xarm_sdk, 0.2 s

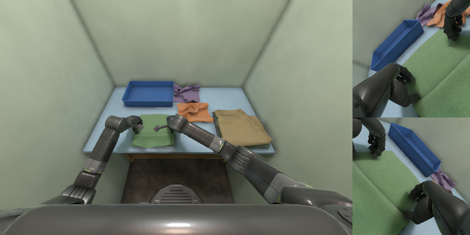R 472 34 29, 0 1 -100, 96 28 0, 34, tips 15 22 125, 21 72 125, 4 72 125, -13 73 122, -28 75 110. L 474 241 28, 0 0 -100, -98 17 0, 35, tips 15 -21 125, 21 -71 125, 4 -72 125, -13 -73 122, -27 -75 109. Base. Head 0 52. Camera 67 1 665, 62 0 -79, 0 -100 0
right.set_servo_cartesian([472.3, 34.2, 29.2, 179.7, -0.4, 106.0])
right.set_gripper_position(304)
right.move_thumb(15.3, 22.4, 124.7)
right.move_index(21.0, 71.7, 125.2)
right.move_middle(3.9, 71.7, 125.1)
right.move_ring(-12.6, 72.6, 122.0)
right.move_little(-27.6, 75.0, 109.6)
left.set_servo_cartesian([473.8, 240.9, 28.0, -179.9, 0.0, -100.0])
left.set_gripper_position(312)
left.move_thumb(14.8, -21.5, 124.6)
left.move_index(20.7, -71.3, 125.0)
left.move_middle(3.8, -71.9, 124.9)
left.move_ring(-12.7, -72.6, 121.9)
left.move_little(-27.2, -74.8, 109.3)
base.move(0.0, 0.0, 0.0)
head.move(0.0, 51.9)

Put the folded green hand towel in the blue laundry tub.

right.set_servo_cartesian([472.0, 34.5, 22.0, 179.7, -0.4, 106.0])
right.set_gripper_position(309)
right.move_thumb(15.4, 22.1, 124.8)
right.move_index(21.0, 71.5, 125.1)
right.move_middle(3.8, 71.9, 125.0)
right.move_ring(-12.6, 73.2, 122.0)
right.move_little(-27.5, 75.7, 109.6)
left.set_servo_cartesian([473.4, 240.7, 21.6, -179.9, 0.1, -100.1])
left.set_gripper_position(308)
left.move_thumb(15.4, -21.8, 123.8)
left.move_index(20.7, -71.7, 125.5)
left.move_middle(3.8, -72.1, 124.8)
left.move_ring(-12.7, -73.2, 121.9)
left.move_little(-27.2, -74.6, 109.3)
base.move(0.0, 0.1, 0.0)
